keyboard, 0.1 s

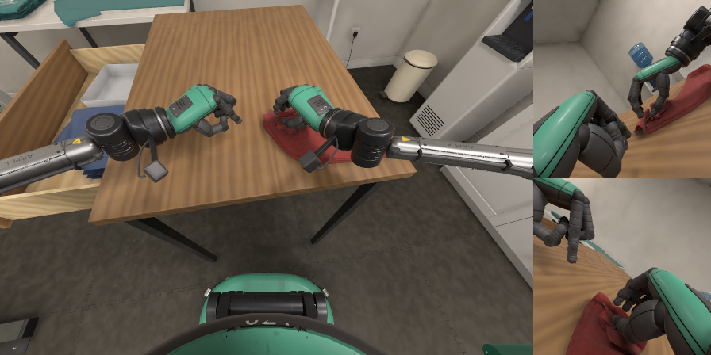R 40 316 362, -36 77 53, -43 -64 64, 13, tips 16 35 124, 22 63 126, 4 63 126, -13 64 122, -29 66 110. L -68 294 323, 58 70 41, -57 71 -41, 0, tips 21 -44 81, 17 -48 125, 6 -44 74, -10 -40 66, -22 -39 60. Base. Head 0 46. Camera 1185, 0 86 51, 100 0 0

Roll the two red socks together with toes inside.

R> a1 r1 w1 z28 ring 1 1 0 little 0 1 0
